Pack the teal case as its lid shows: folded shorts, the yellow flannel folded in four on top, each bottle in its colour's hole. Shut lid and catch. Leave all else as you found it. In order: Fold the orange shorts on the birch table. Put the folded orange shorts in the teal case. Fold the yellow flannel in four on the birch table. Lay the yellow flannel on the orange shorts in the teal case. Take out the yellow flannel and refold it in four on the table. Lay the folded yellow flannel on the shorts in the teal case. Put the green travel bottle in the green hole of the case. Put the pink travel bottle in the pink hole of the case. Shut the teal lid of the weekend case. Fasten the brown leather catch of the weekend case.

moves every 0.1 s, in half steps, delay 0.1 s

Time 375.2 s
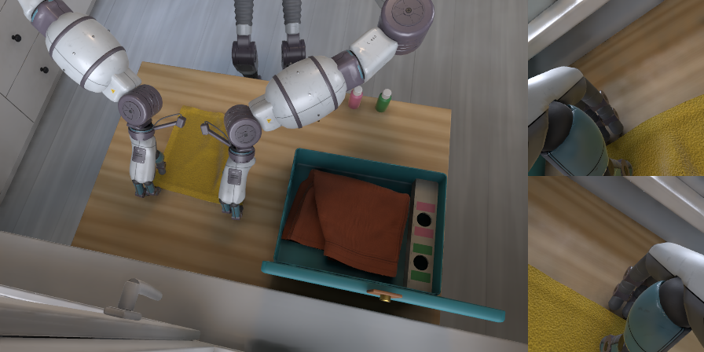C568 R412771353501600505471505404036t521530653i530586654m506586654e346662450 L468770339501600505515495599036t521470653i530414655m506414655e572689416

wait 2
Rt500502500 Lt500499500i500501500m500501500
R501502502 L501502502t500497500i500502500
Rt501506499i500498500m500499500 L500504504t500494499i500504499m500502499
R500502504t500502500i500499500m500498500 L500504504t500497500i500503500m500503500
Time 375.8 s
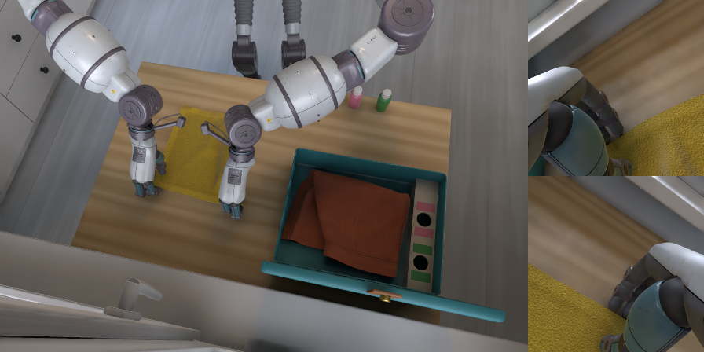C568 R412771353501600505471505404035t521531653i530586654m506586654e346663450 L468770339501600505515495599034t521470653i530415655m506415655e572689417

R500502504t500502500i500496500m500495500 L500502504t500495499i500504499m500502499
R500504504t500503500i500496500m500495500 L502504504t502485497i500510498m500505499
R502504504i500496500m500495500 L502506504t503473492i500518495m501509497
R503504505t500503500i500496500m500495500 L502506504t503470489i500519494m501511497
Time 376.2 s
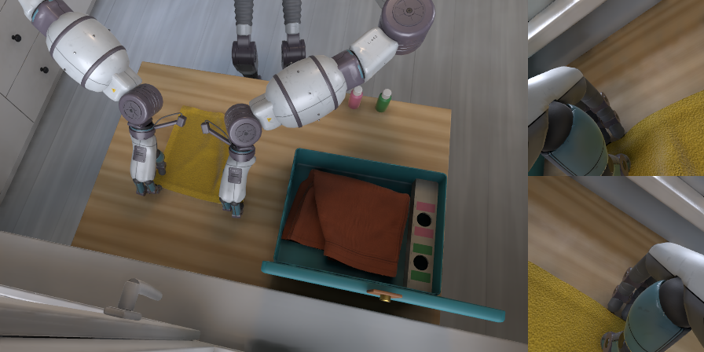C568 R412772354501600505471505404027t521535653i530582654m506581654e346663450 L468771340501600505514495599018t522459652i530423653m506419653e573690417

R503504505t500503500i500496500 L500504504t502477491i500515495m500510497
Rt500503500i500496500m500496500 L500504504i500514495m500507498
R500504504t500503500i500495500m500497500 L500504504t502483493i499515495m500505499
R501504506t500503500i500495500m500496500 L502504504t502482492i499517494m500505499
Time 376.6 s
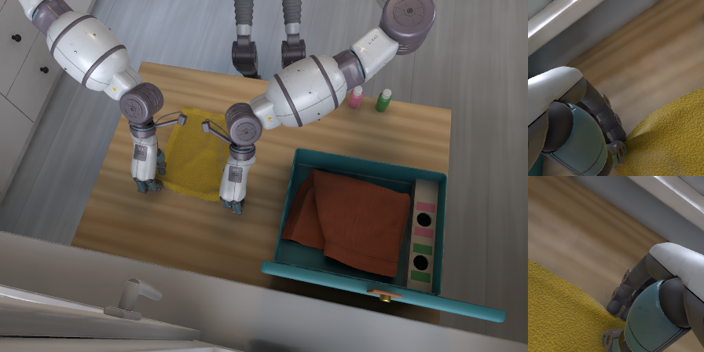C568 R413772355501600505471505404019t521538653i530578655m506577654e345663450 L469771341501600505514495599000t523447648i530428652m506429651e573690417

Rt500504500i500495500 L502504504t502481492m500505499
R502504504i500495500m500496500 L502506504t502480492i500518493m500506499
R502504504t500503500i500495500m500496500 L502506504i500519493
R501504506t500504500i500495500m500495500 L502506504t502479491m500506498
